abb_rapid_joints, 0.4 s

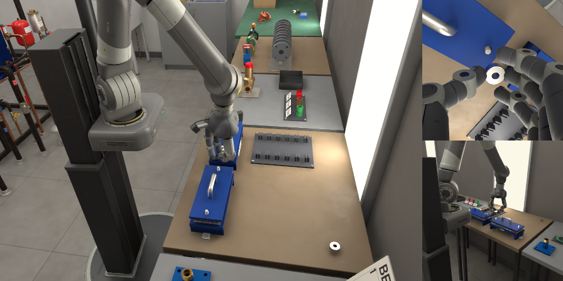R joints 42 11 24 132 -13 49 -148, 403 -100 983, -4 10 -99, -44 89 11, 22, tips 0 -20 174, 30 13 175, 0 25 178, -30 14 175. Torso joints 784. Base. Camera 483 -961 1647, -11 81 -58, 99 9 -5
MoveAbsJ [41.9,10.8,23.7,132.2,-12.7,49.0,-147.8], vmax, fine, tool0;
g_MoveTo 22.0;
Set_thumb [0.0,-20.1,174.3];
Set_index [30.3,12.7,175.4];
Set_middle [0.0,25.2,178.4];
Set_ring [-30.3,13.7,175.3];
Set_torso [784.5];
Set_base [0.0,0.0,0.0];

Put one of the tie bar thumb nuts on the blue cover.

MoveAbsJ [42.3,11.7,23.7,133.0,-12.6,47.7,-149.6], vmax, fine, tool0;
g_MoveTo 7.1;
Set_thumb [0.0,-11.2,171.1];
Set_index [30.3,13.2,175.5];
Set_middle [0.0,10.2,173.4];
Set_ring [-30.3,14.4,175.3];
Set_base [0.1,0.0,0.0];
